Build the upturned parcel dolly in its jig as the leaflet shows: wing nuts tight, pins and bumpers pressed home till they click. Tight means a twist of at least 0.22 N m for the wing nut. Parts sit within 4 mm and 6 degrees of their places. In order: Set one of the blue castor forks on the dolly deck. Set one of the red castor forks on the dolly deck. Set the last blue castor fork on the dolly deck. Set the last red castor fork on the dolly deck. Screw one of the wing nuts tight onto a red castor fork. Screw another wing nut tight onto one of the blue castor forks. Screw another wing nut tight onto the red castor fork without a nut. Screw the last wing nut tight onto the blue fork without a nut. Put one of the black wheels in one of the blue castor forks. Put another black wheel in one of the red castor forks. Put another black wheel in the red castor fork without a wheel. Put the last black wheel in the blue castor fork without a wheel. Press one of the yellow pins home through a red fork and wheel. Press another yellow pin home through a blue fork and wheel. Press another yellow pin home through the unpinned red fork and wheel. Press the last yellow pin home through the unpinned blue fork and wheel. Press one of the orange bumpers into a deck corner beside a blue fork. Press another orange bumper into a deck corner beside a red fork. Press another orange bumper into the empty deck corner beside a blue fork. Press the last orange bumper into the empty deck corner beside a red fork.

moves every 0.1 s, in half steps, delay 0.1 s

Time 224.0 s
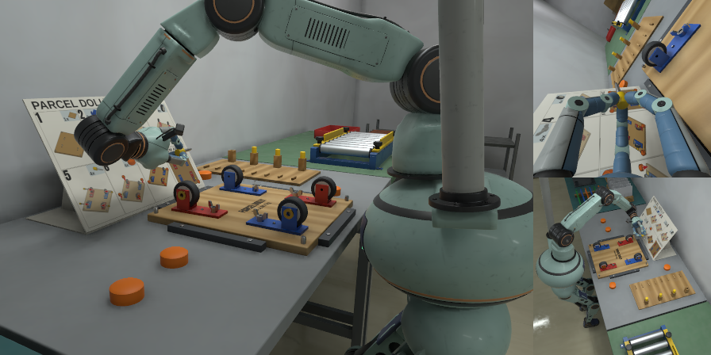C514 R446544492537524590491597478011t500487644i511506645m488507645e486470440

R500504466
R503510439
R503514412
R502516389
R501520379
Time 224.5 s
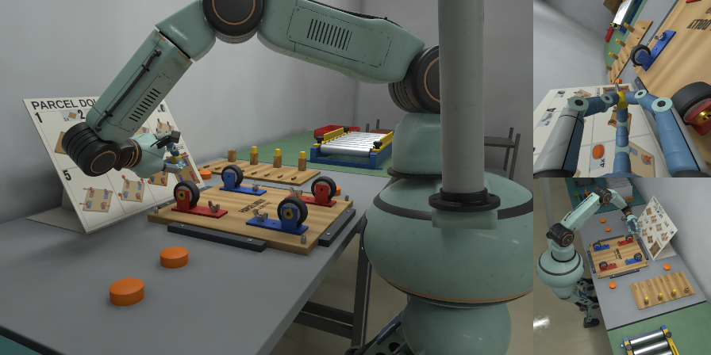C514 R446547476536524590491597478011t500487644i511506645m488507645e486472433

R503530378
R503538393
R501550420
R502556449500502500500
R501550475
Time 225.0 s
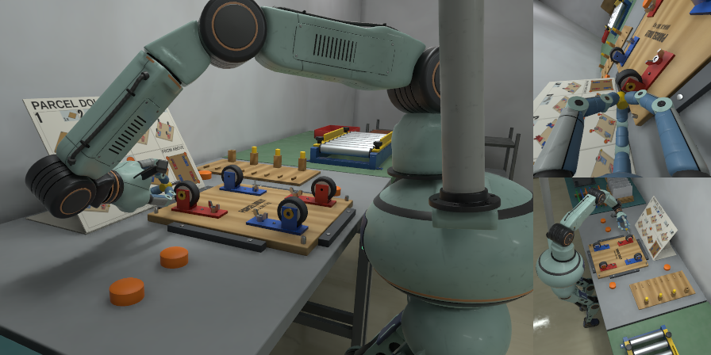C514 R447557449537524590491597478011t500487644i511506645m488507645e485483416

R500538492
R500520500
hold
hold
R500500500
hold
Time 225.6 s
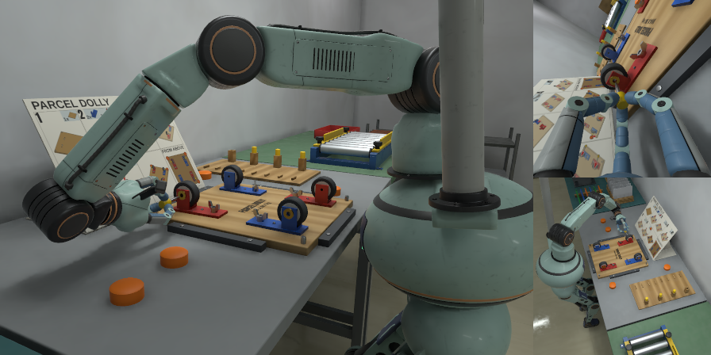C514 R447564447537524590491597478011t500487644i511506645m488507645e485491414

hold
R501500502
R500500506
R500498508500502500500
R503498510
R503500510
R503500510t500531478m540477456
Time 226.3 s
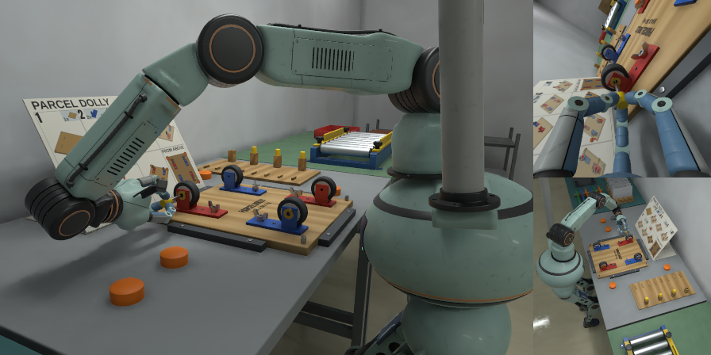C514 R448564448538524589491597478011t500487644i511506645m488507645e485491415

R503500512
R503500512
R505500509
R505498509
R503498512
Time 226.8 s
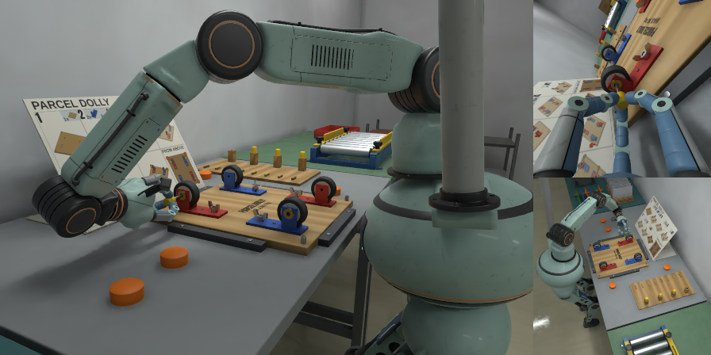C514 R449564451538524589491597478011t500487644i511506645m488507645e484489416

R503500512
R505502509
R505500509
R506500513
R504500513
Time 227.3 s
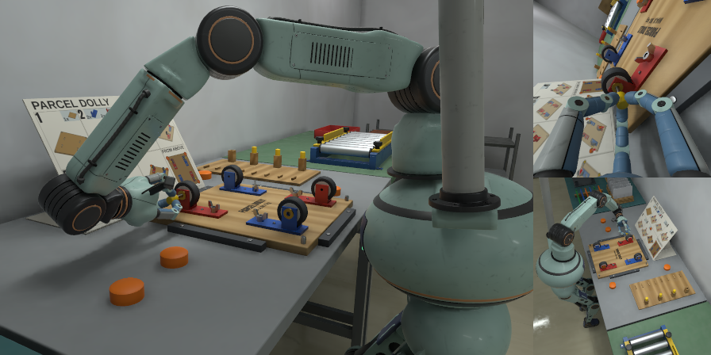C514 R450563454538524589491597478011t500487644i511506645m488507645e484487418

R504500513
R506500513
R506500515499502502500
R507500517
R508500519500500500500
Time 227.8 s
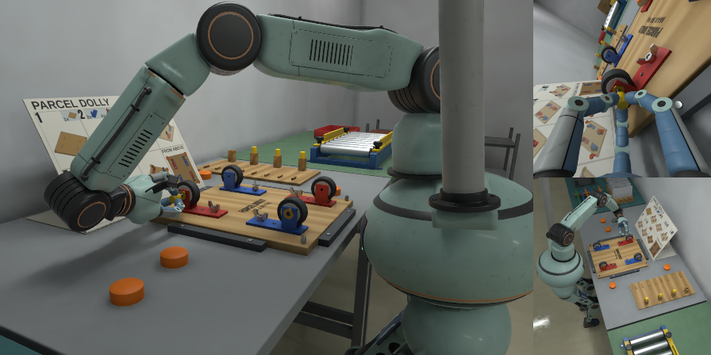C514 R451563456538525589489597478011t500487644i511506645m488507645e484486419

R507502517
R507502517
R507500517
R508500519
R508500519
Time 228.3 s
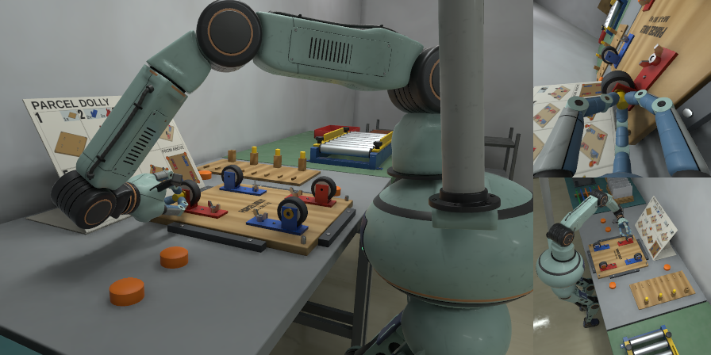C514 R452563459538524589490597478010t500487644i511506645m488507645e484484421

R507502517
R508502519
R509502522
R501500502t500533476i461477459m540477459
hold
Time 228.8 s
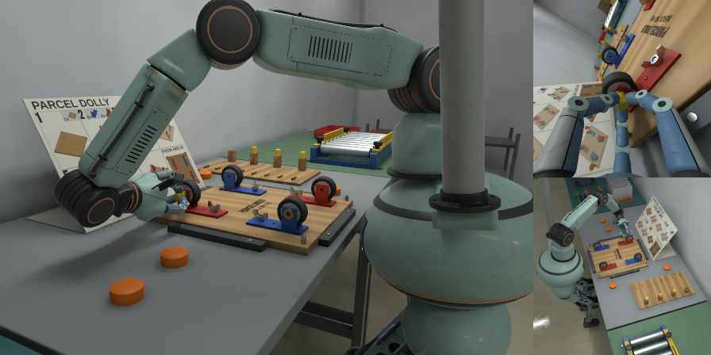C514 R452563460538524589490597478010t500488644i511507645m488507645e484483422

hold
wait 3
R500500500
hold
hold
hold
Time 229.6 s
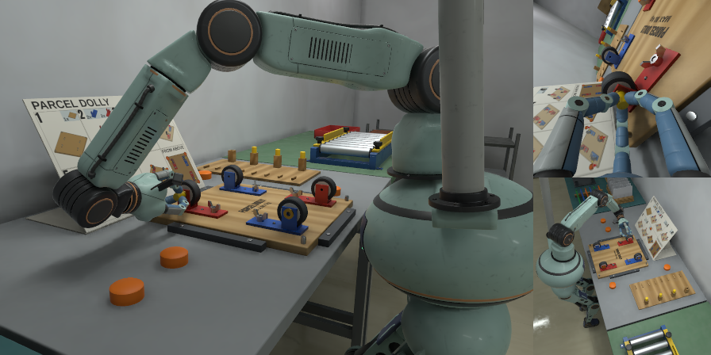C514 R452563460538524589490597478011t500487644i511506645m488507645e484484421

hold
R501500502t500518489i476487483m524486483
R501500504t500499500i499500500m501500500
Rt500498500i501501500m499501500
R500502500t500496500i503501500m497502500
R495500489t500497500i503501500
R488498474501500502500t500500499i500500499m500500499
R484482459499502504500t500496501i505503500m496502500
R481466451497502509500t500495502i505503501m495502501
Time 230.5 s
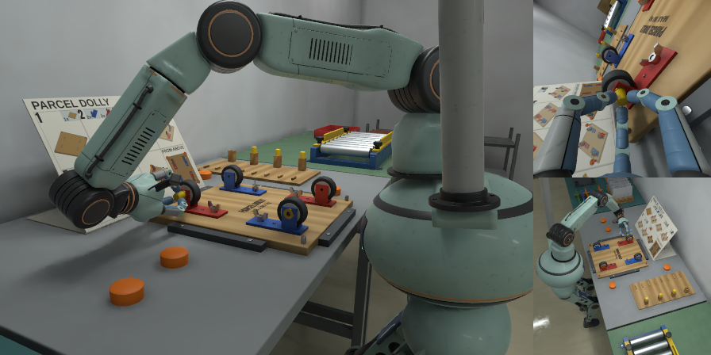C514 R451563457538525589489597478019t500483644i515508645m485509645e484485420

R485444463494504516500t500494502i505503501
R494432485492506521500i503502501m497502501
R509438524490506524500
R527452561488508524500
R540472592489510526500t500499500
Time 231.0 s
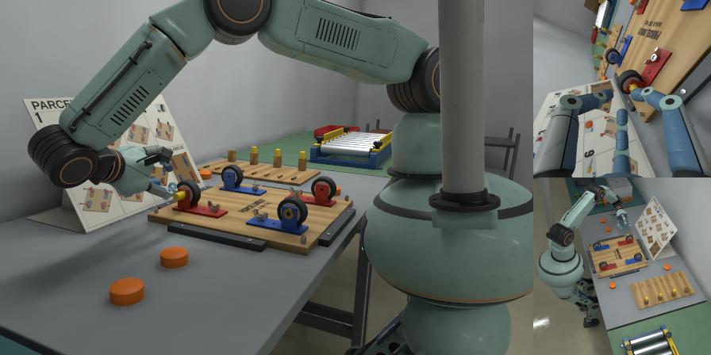C514 R449550452536536586473592473030t500477646i520511646m480512646e488470419

R549490609489510526500
R552496618488512524500
R552498618488512524500
R552500618488512524500
R552498618488512524500
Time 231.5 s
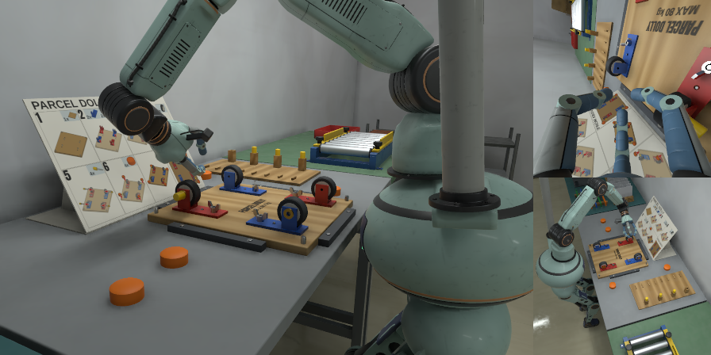C514 R461546481534553578450580467031t500476646i520511646m480512647e497448439

R552498618488514524500
R551498616488514522500
R552498618488514522500
R552498620488514522500
R552498618490516522500
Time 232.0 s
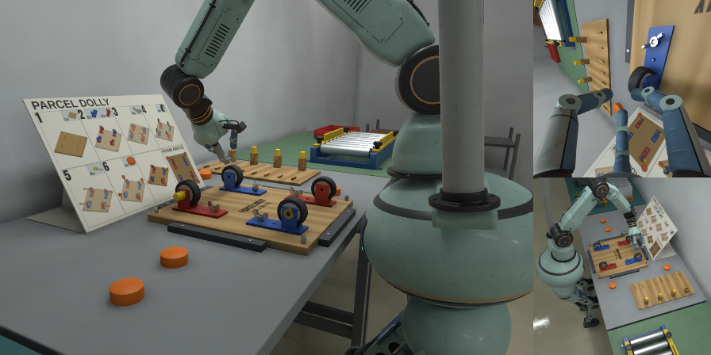C514 R475547513529569567429562467031t500476646i520511646m480512647e509436459

R552498620487516520500
R549500617487516520500
R550500619489516520500
R551498621487518520500
R552498620487518519500
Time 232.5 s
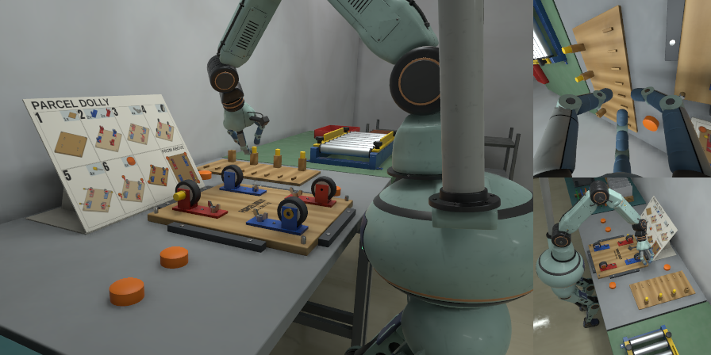C514 R489547546524581553414544473031t500476646i520511646m480512647e521433476

R552500620487518519500
R551500621489518518500
R551500621488520516500
R551502616488520514500
R545508601488516514500
